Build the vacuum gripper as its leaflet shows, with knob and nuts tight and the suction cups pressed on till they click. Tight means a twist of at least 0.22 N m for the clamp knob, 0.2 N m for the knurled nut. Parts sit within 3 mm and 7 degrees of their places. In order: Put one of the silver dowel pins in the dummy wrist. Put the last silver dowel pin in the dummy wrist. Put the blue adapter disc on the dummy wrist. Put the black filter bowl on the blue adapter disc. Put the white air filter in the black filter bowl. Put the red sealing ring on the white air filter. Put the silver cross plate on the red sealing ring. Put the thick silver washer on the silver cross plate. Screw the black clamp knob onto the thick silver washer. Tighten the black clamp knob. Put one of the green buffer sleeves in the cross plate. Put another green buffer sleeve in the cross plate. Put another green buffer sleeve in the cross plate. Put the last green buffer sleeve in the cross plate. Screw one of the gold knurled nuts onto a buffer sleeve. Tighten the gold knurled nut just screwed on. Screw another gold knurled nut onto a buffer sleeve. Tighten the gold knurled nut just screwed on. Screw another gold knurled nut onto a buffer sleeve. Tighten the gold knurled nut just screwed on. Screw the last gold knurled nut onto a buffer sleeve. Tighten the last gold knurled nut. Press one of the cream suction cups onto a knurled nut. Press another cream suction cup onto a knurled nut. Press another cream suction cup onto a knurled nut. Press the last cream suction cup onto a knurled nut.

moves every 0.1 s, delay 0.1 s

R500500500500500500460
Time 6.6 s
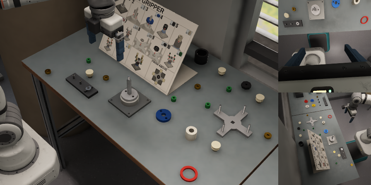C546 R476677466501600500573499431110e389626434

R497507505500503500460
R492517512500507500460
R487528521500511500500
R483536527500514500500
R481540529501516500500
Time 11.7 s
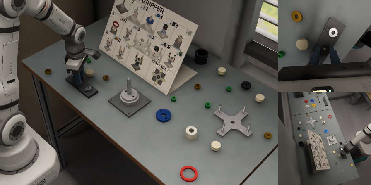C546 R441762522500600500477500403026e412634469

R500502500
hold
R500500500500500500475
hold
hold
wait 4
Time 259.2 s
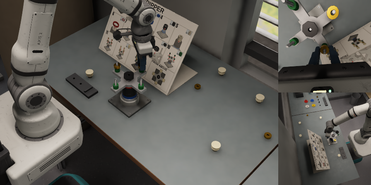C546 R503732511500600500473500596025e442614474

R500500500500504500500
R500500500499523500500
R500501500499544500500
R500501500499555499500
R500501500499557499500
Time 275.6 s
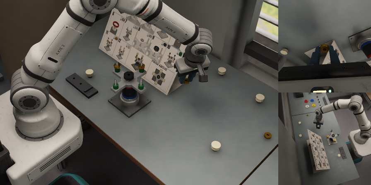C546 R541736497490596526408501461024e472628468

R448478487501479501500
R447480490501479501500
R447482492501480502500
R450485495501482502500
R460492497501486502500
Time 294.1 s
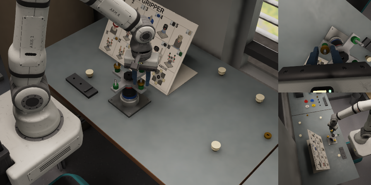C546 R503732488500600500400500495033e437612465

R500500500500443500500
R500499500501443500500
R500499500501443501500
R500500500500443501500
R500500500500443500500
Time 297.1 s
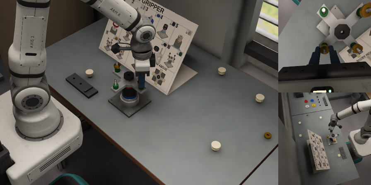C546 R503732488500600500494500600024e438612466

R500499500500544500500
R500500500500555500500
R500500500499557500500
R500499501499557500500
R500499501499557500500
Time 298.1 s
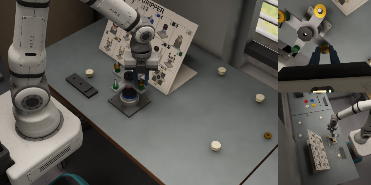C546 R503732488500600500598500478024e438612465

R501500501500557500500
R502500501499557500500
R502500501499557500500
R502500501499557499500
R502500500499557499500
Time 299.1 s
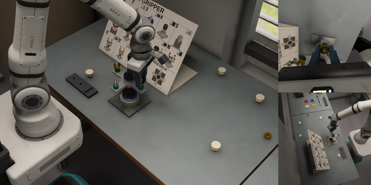C546 R502732489500600501443500418024e438612465

R502500499498557500500
R502500499498557500500
R501500499499557500500
R501500499499557500500
R501500499499557500500
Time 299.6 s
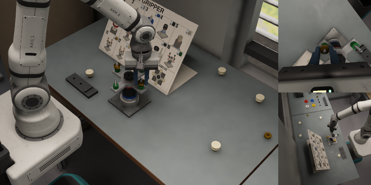C546 R503732489500600501401500517024e438612466

R501499499499557500500
R500499499499553500500
R500499499499534500500
R500499499499514500500
hold
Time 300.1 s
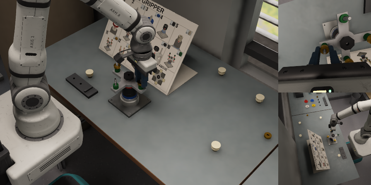C546 R503732489500600501444499583024e438612465

hold
R500499499499500500510
R500499499499500500509
hold
hold
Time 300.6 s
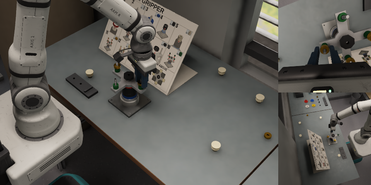C546 R503732488500600500445500584033e438612466

R500500500500496500500
R500500500500477500500
R500500500501456500500
R500500500501445500500
R500500500501443500500
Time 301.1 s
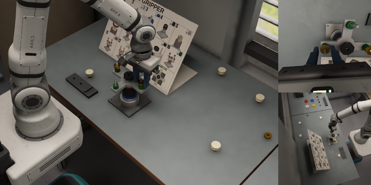C546 R503732488500600500411500545033e438612465

R500500500500443500500
R500500500500443500500
R500500500501443500500
R500500500501443500500
R500500500500443500500
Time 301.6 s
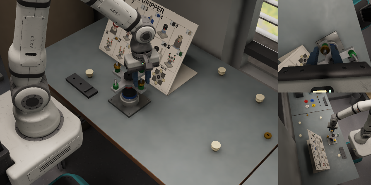C546 R503732488500600500415500447033e438612465

R500500500500443500500
R500500500500443501500
R500499500501443501500
R500499500501443500500
R500500500501443500500
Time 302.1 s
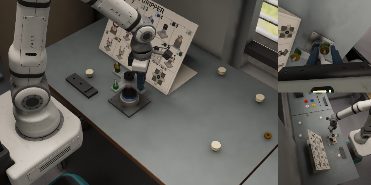C546 R503732488500600500501500400033e438612465

R499500500500443500500
R500500500500443500500
R500500500500443500500
R500500500501443500500
R500500500501443500500
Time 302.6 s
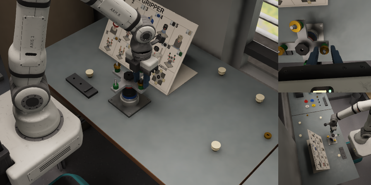C546 R503732489500600500586500450033e438612466

R500500500501443500500
R500500500500443500500
R500500500500443500500
R500499500500442500500
R500499500501443500500
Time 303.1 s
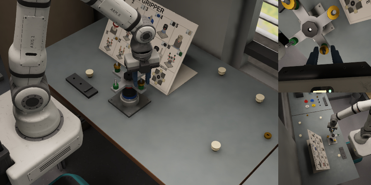C546 R503732489500600500588500548033e438612466

R500500500501443500500
R500500500501443500500
R500500500500443500500
R500500500500447500500
R500500500501466500500
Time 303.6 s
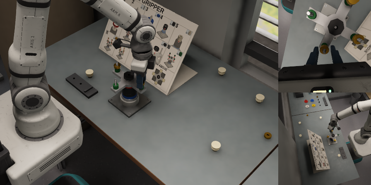C546 R503732489500600500506500600033e438612466

R500500500501486500500
hold
R500499500500500500480
hold
hold
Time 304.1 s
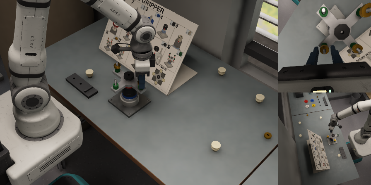C546 R503732489500600500494500600028e438612465

hold
R500500500
hold
R500500500500504500500
R500500500499523500500
R500500500499544500500
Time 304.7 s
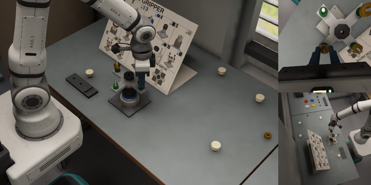C546 R503732488500600500499500600024e438612465

R500500500499555500500
R500500500499557500500
R500500501499557500500
R500500501499557500500
R500500501499557500500
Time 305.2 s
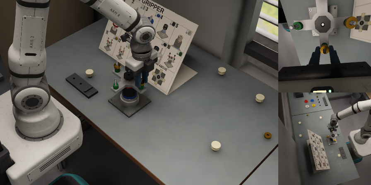C546 R503732488500600500583499556024e437612465

R500500501499557500500
R501500501499557500500
R501500501500557500500
R501500501500557500500
R501500501500557500500
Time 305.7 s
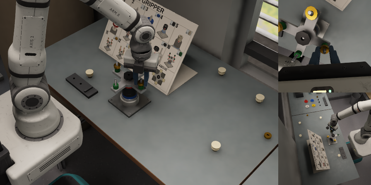C546 R503732488500600500591500458024e437612465

R502500501500557500500
R502500501500557500500
R502500501499557500500
R502500500499557500500
R502500500499557500500
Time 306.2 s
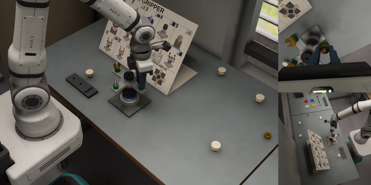C546 R502732488499600500512500401024e438612466

R502500500499557499500
R502500500499557499500
R502500499499557499500
R502500499499557500500
R502500499499557500500
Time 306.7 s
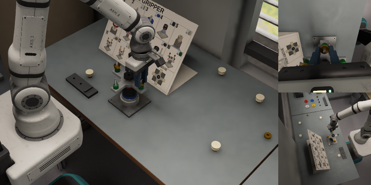C546 R503732489500600501428500431024e438612465

R502500499498557500500
R501500499498557500500
R501500499499557500500
R501500499499558500500
R501500499499558500500
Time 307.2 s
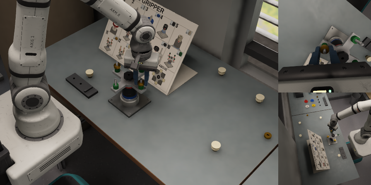C546 R503733489500600500404500526024e438612466

R500500499499553500500
R500500499499534500500
hold
hold
R500500499500500500500
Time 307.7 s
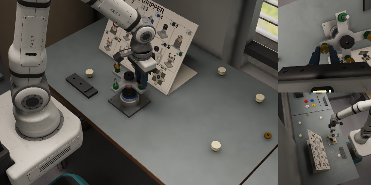C546 R503733489500600500445500584024e438612466

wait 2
R500500499500500500510
R500500499500500500509
hold
R500500500
R500500501500496500500
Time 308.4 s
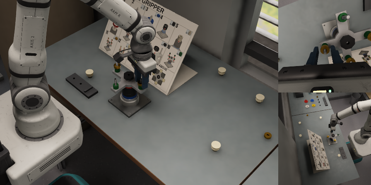C546 R503733488500600500445500584033e438612465

R500500500500479500500
R500500500500460500500
R500500500500449500500
R500500500500447500500
R500499500501447500500
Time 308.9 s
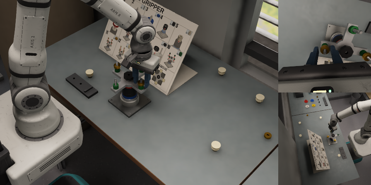C546 R503733488500600500405500531033e438612466

R500499500501447500500
R500500500501447500500
R500500500500447500500
R500500500500448500500
R500500500500448500500
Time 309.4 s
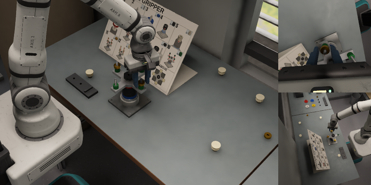C546 R503733488500600500414500448033e438612466

R500500500501447501500
R500500500501447501500
R500500500501447500500
R500500500500447500500
R500499500500447500500
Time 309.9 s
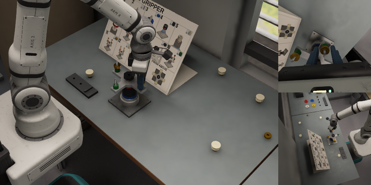C546 R503733489500600500502500400033e438612466

R500500500500447500500
R500500500501448500500
R500500500501448500500
R500500500500447500500
R500500500500447500500
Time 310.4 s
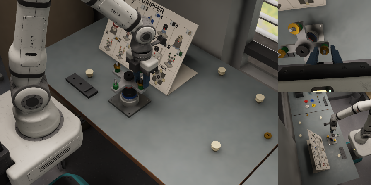C546 R503733489500600500576500435033e438612466

R500499500501447500500
R500499499501451500500
R500500499500468500500
hold
hold
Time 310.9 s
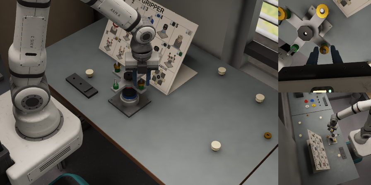C546 R503733488500600500600500506033e438612466

R500500500500500500480
hold
hold
hold
hold
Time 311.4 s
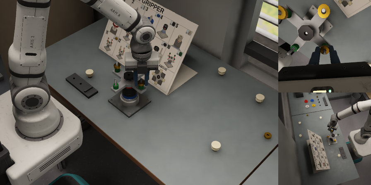C546 R503733488500600500600500506025e438612466

hold
R501499500500504500500
R501499500500522500500
R501499500500542500500
R501499500499552500500
R501499500499555500500
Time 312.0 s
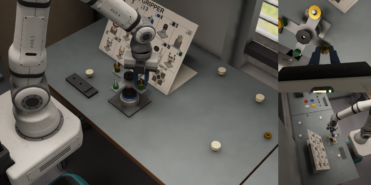C546 R503733488500600500597500477024e438612466

R501499500499555500500
R501499500499555499500
R501499500499555499500
R502499500499555499500
R502499500499555500500
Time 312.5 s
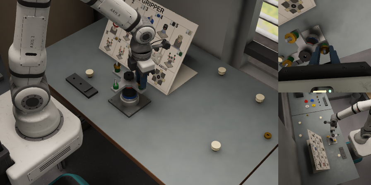C546 R503733488500600500526500403024e438612466

R502499500499555500500
R502500500499555499500
R502500500499554499500
R501499500499554499500
R501499500499555500500
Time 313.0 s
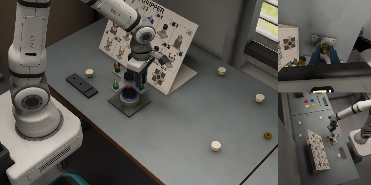C546 R503733489500600500442500418024e438612466

R501499500499555500500
R501500500499552500500
R501500500500534500500
R501500500500514499500
hold
